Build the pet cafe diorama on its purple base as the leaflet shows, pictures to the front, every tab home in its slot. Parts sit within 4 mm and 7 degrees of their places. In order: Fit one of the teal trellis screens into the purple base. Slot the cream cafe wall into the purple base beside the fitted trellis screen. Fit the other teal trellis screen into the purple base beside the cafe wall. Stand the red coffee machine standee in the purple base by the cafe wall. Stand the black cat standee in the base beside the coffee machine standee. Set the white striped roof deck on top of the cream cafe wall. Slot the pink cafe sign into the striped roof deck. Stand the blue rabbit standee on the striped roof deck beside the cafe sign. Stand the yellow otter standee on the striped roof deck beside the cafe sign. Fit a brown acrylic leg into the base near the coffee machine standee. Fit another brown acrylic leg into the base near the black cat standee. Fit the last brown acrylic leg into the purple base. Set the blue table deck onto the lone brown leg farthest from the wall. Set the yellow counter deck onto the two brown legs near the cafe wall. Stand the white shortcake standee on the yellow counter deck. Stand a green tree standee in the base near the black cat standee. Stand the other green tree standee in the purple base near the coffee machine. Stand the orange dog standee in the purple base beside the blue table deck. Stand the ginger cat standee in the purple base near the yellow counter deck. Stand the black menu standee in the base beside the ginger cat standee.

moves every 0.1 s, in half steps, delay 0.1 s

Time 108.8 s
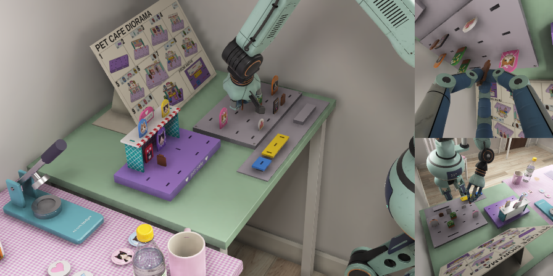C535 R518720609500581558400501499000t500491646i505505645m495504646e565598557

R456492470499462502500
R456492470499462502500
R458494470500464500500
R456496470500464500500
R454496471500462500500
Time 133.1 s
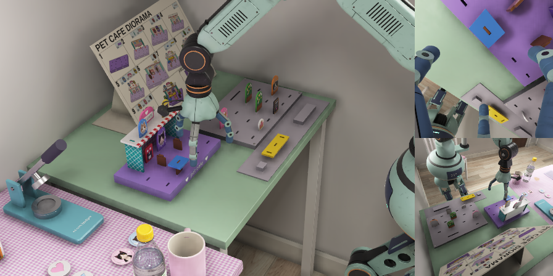C535 R493724565500600500520500598132t500426647i564537646m437536647e557605552

R558498522500464500500
R557498521501464498500
R555500521501464498500
R555502521501464498500
R555502519501462498500
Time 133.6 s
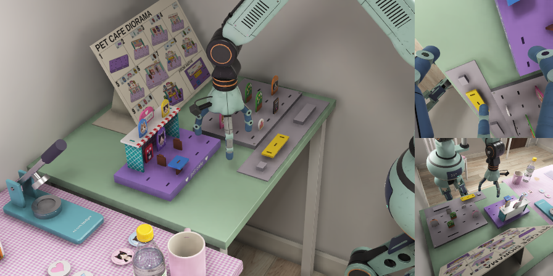C535 R509723570500600500486500599132t500426647i564537646m437536647e565598554

R553504518500462500500
R555506521500464500500
R555506521501464498500
R555506521501464498500
R555508521501464498500
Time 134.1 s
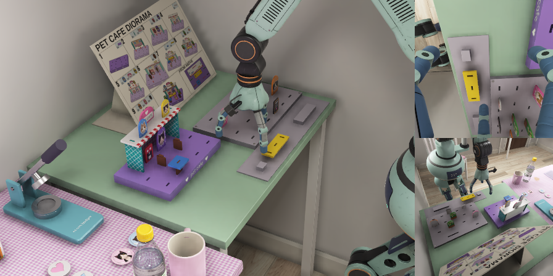C535 R523725576500600500453500588132t500426647i564537646m437536647e572593556

R557510521501464498500
R558514522500464500500
R558518522500462500500
R558524522501462498500
R557534521501464498500
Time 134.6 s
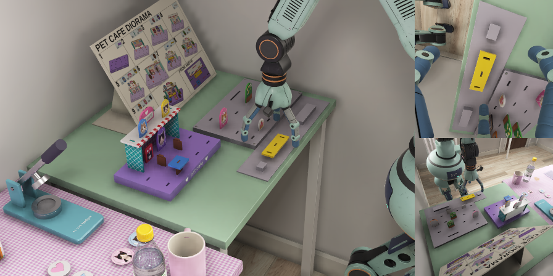C535 R539728581500600499426501567132t500426647i564537646m437536647e577591559

R551546520502466501500
R534552513502478501500
R517554507501490498500
R506544502
R500530500
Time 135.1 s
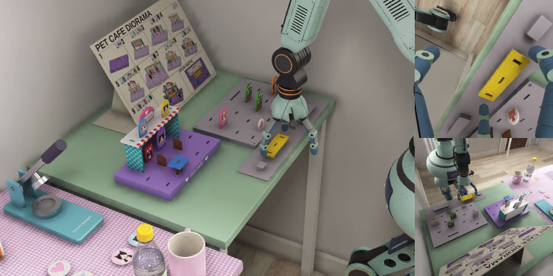C535 R549741585501600500414501550132t500426647i564537646m437536647e573596566

R500514500
R500506500
hold
hold
Ri496497501m503498500
Ri493496502m507496502
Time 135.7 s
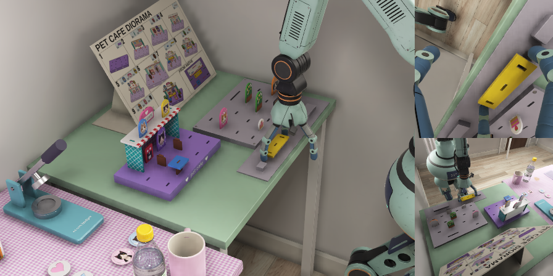C535 R548744585501600500414501551132t500426647i564537646m437536647e570599568

Ri493496502
Ri493496501m506497501
Ri494497501
Ri493497501m505498501
Ri494499501
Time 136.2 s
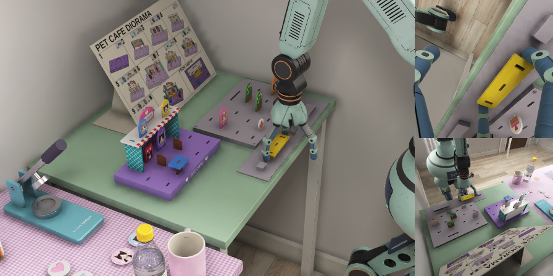C535 R548744585501600500414501551122t500426647i558532648m441533648e570599568

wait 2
R500490500
R498478499
R490466497
R479458494
R451454491
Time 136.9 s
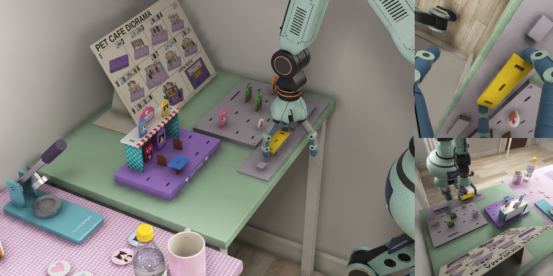C535 R548740585501600500414501551122t500426647i558532648m441532648e573596566

R425456487
R409462482499498502500
R404466481
R402470480
R399476482501498502500
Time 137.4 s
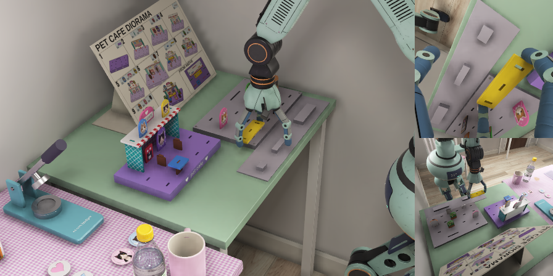C535 R528729581501600500413500550122t500426647i558532648m441532648e572594559

R399480482
R400480480
R399484482
R397488481499498504500
R399496482
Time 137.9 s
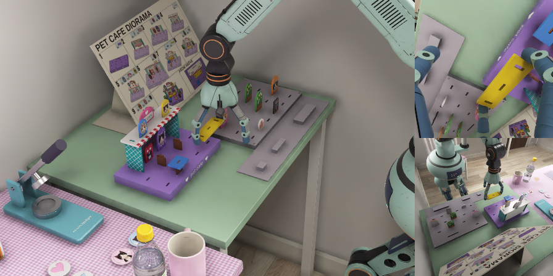C535 R501723576500600501413500549122t500426647i558532648m441532648e562601557

R407504486
R429522494
R452536500
R472536503
R486530505501500502500
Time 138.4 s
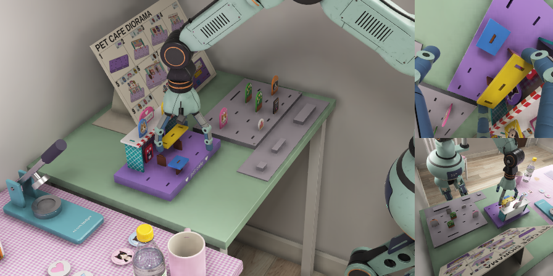C535 R479726573499600500413499549122t500426647i558532648m441532648e550615556

R495518505
hold
hold
hold
R501506498499500498500
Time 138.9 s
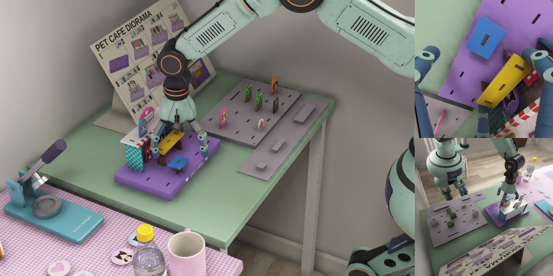C535 R477731574498600501413498549122t500426647i558532648m441532648e548618557

R501512498499502498500
R500512500
R500508500
R500508500
R500508500
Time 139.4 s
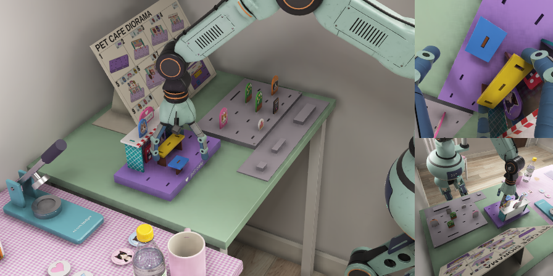C535 R477733574499600500413499549122t500426647i558532648m441532648e547620557

R500510500
R500510500
hold
hold
hold
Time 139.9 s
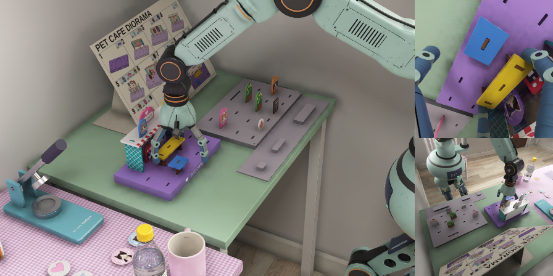C535 R477735574499600501413499549122t500426647i558532648m441532648e546621557

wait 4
Ri502501500m498501500
hold
Ri502501500
Ri502501500m499501500
Ri503502500m497502500
Ri504503499m496503499
Ri504503499m497503499
hold
hold
Rm499501499
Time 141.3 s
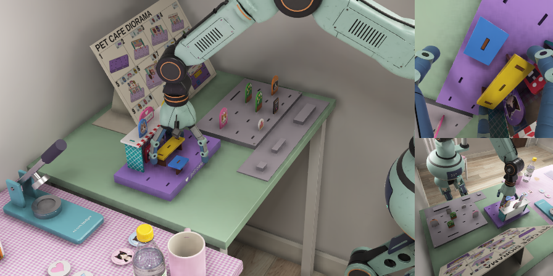C535 R477735574499600500413499549132t500426647i565537647m436537647e546621557

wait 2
R500488500
R502474501
R509464504
R516460510
R512472509
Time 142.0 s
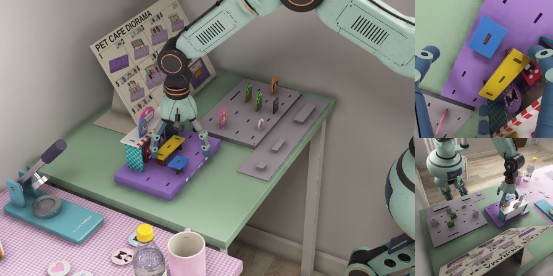C535 R478729574499600501413499549133t500426647i565537647m435537647e548618557

hold
hold
hold
R517496513t500506500i496498500m505497500
R535490526t500512500i490495500m511494500
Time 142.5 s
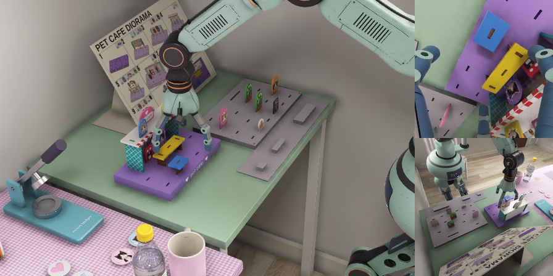C535 R480727575499600500413499549133t500426647i565537647m435537647e550615557

R544488530t500511500
R544490530499500498500t500508500i491495500m510495500
R543492532t500504500i491495500m510494500
R545496533t500504500i491495500m510494500
R545496533500502500500t500505500i491495500m510494500
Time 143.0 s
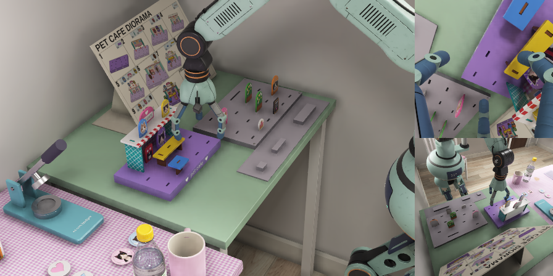C535 R491724584500600500413500549101t500439647i551529647m451528647e556609560

R544498530t500507500i491495500m510494500
R544500530t500508500i490494500m510494500
R543502532t500508500i490494500m510494500
R545502533t500508500i489494500m511494500
R545502533t500511500i489494500m511494500
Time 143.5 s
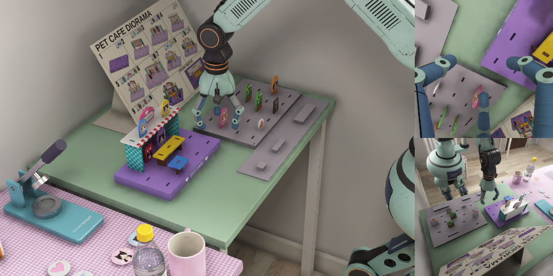C535 R504724592500600500413500550072t500450647i537521647m465520647e562604564

R543502532501502498500t500512500i489494500m511494500
R545504533t500512500i488493500m511494500
R546508531t500513500i488493500m509495500
R544508530t500513500i494497500m505497500
R545508533t500513500i495497500m504498500
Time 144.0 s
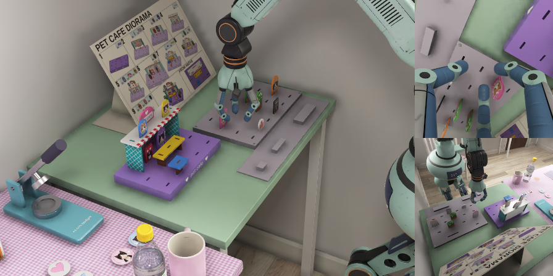C535 R516725601500600500414500551036t500468647i520512647m480511647e567601568

R545508533t500503499i494496498m506497498
R542512530t500509496i485491493m514492493
R538516527t500505498i495497497m505497498
R537518526t500511497i491495495m509495496
R533520523t500499503i508505504m492504504
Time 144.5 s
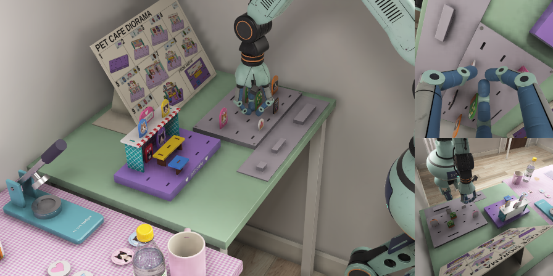C535 R527729609500600499414501551011t500481644i510505643m490506643e571600572

R522522518t500497502
R514524510
R509524504i504502501
R505524503
R501520502
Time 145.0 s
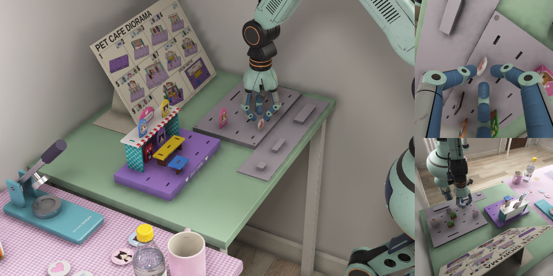C535 R532735612500600499414501551023t500480646i517510647m483509647e570603576

R500516500
R500514500
R500514500
hold
hold
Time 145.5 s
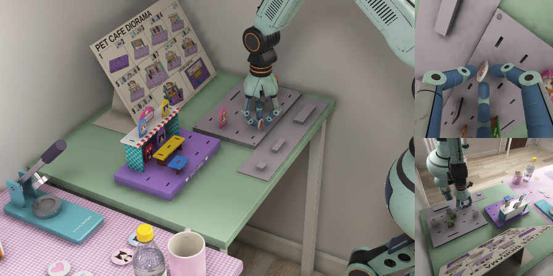C535 R532739612501600499414501551024t500480646i517510647m483510647e569605578

hold
R501502498t500504500i496498500m505498500
R501504498
Rt500504500i496498500m505497500
Rt500504500i496497500m505497500
Rt500504500i496497500m505497500
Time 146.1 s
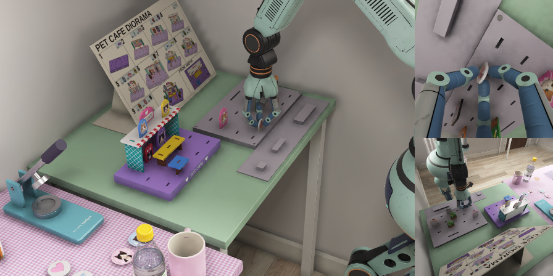C535 R532740612500600500414501551015t500484646i514508647m488507647e568606578

Rt500504501i496497500m505497500
Rt500504501i495498500m505497500
Rt500499500i495497500m505497500
Rt500499499i495497499m501499499
Rt500502499m502498499
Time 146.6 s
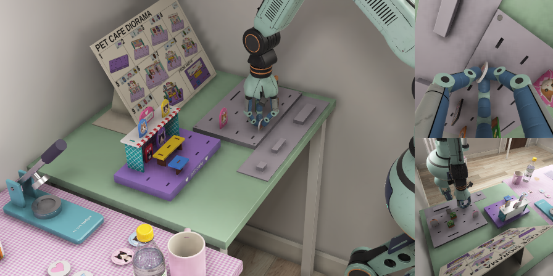C535 R532739612500600500414501551005t500486647i508505647m493505648e568606578

Rt500513495i489493493m513492492
Rt500521490i479488484m523487483
Rt500525485i472484476m529483475
Ri473484477
R500498500
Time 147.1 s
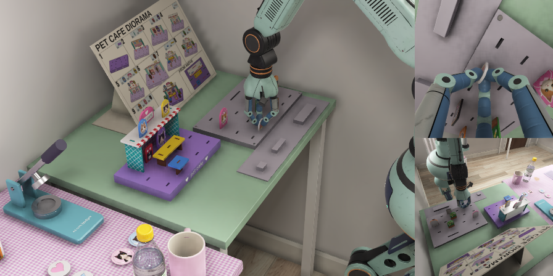C535 R532739612500600500414501551000t500490646i506504646m495504647e568606578

R500490500
R499480498
R493468494
R482456489
R459452475501500502500
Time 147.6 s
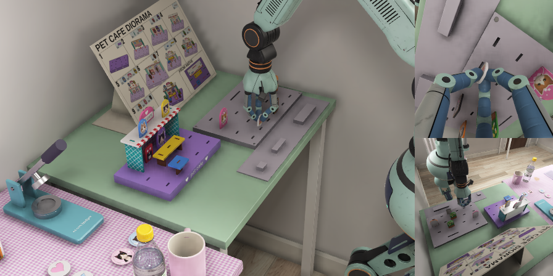C535 R531734611500600500414501551000t500490646i506504646m495504647e570603576

R436454459503500505500
R422460449503500505500
R419464448502500507500
R417470447504500507500
R417472445504500507500
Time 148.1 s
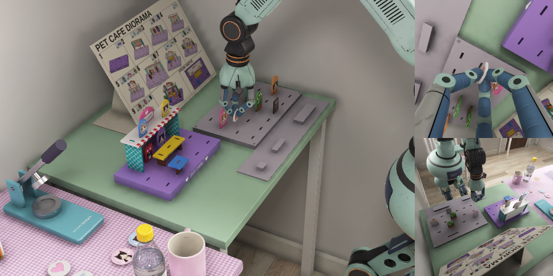C535 R510722598495600503414494551000t500490646i506504646m495504647e568599565

R415476445504498509500
R415478445504498509500
R413482444504500509500
R415486447502500507500
R416494449502498507500
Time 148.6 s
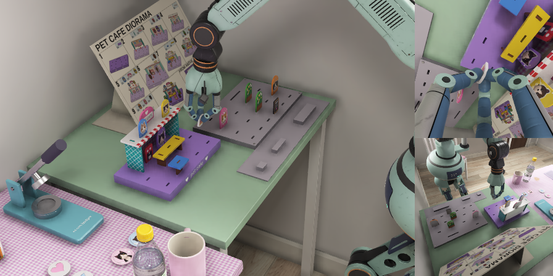C535 R489717585489599507414487550000t500490646i506504646m495504647e563601559

R419504454502498507500
R437520471
R457532489
R473536501
R484530506
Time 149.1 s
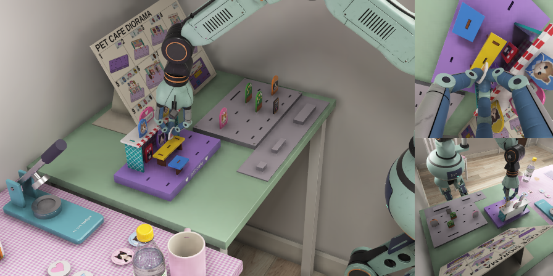C535 R472721577486599508414484549000t500490646i506504646m495504647e553611555

R493516504501500502500
hold
hold
hold
R500506500499500498500
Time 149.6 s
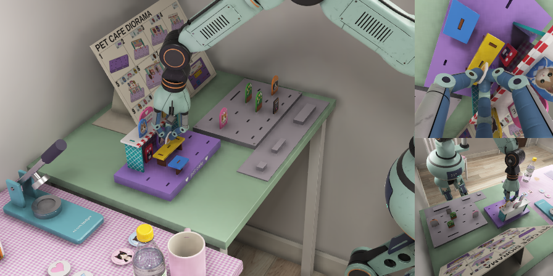C535 R471724578485599509414483549000t500490646i506504646m495504647e550614556

R500510500497500495500
R500510500497500495500
R500510500
R500510500
R500508500
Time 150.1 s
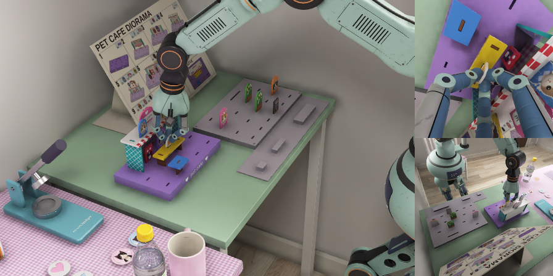C535 R471727577488599507414486549000t500490646i506504646m495504647e549616556

R500508500
R500506500
R500504500
hold
hold
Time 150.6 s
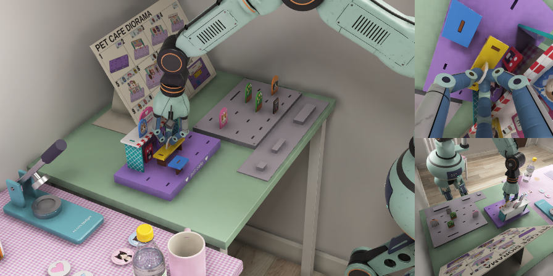C535 R471728578488599507414486549000t500490646i506504646m495504647e548617556

hold
Rt500492498i507503500m494502500
Rm493503500
Rt500492498i507504501
Rt500490499m494503501
Rt500491501i505503501
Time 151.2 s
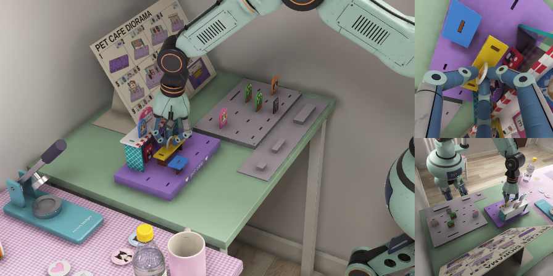C535 R471728577488599507414486549013t500482644i512507646m490506646e548617556

Rt500494502i505504501
Rt500498502i505503501
Ri503502501
Rt500501501i499500501
Ri495498500
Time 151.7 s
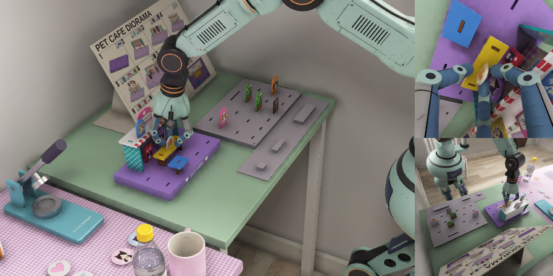C535 R471728577488599507414486549024t500474646i517510647m487508647e548617556

Ri492496498
Ri490495497
Ri494496497
Ri501500500
R500492500i505502501
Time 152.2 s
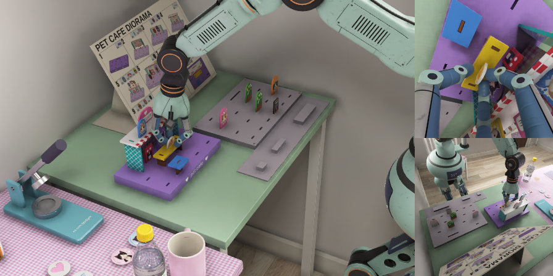C535 R471728577488599507414486549016t500475647i508505645m487507647e548617556

R500480500m499501499
R502468501i503502501
R504462501
R522460510500496500500
R553464528499486502500t500499500m500500501
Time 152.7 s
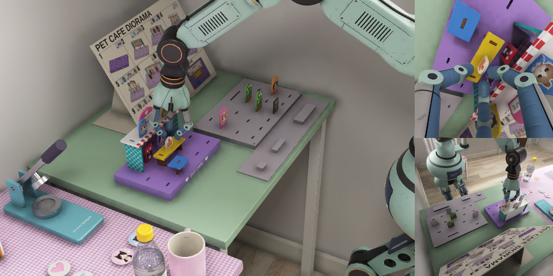C535 R472720578488599507414486548021t500475647i513508647m486508646e552612556

R558476530499484502500
R533488517
R507498504t500499500
hold
hold
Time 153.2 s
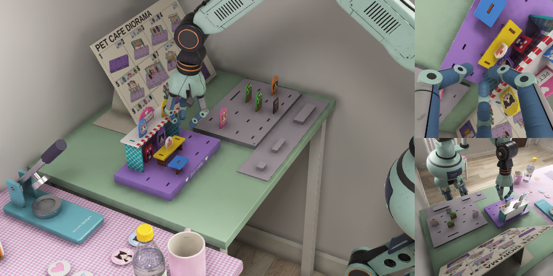C535 R480717582486599506411485542022t500474647i513508647m486508647e558606558

R538496527499484502500t500506500i505502500m497502500
R577494553501468504500
R590494565500464506500i504502500
R586500566498462506500
R578504566498462506500m499500500
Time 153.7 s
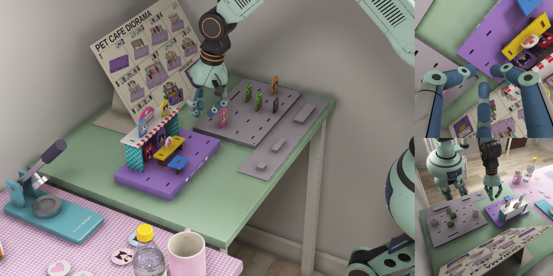C535 R495716593482598502404482522023t500480647i517509647m483510647e566600562

R577504568501462504500
R575506567501460504500
R575506569501460504500
R572510571501462504500
R570512572501462504500
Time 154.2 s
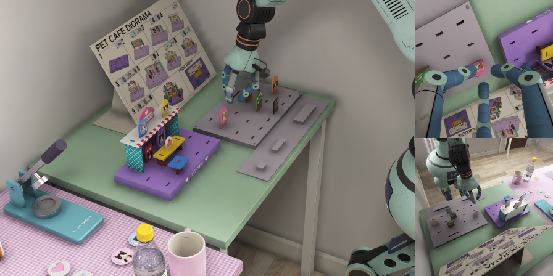C535 R516717611477597494404476487024t500480647i517510647m483510647e575596571

R569516576500462506500
R569520582500462506500
R563526585501464504500
R549534575501470502500
R528544551499482502500
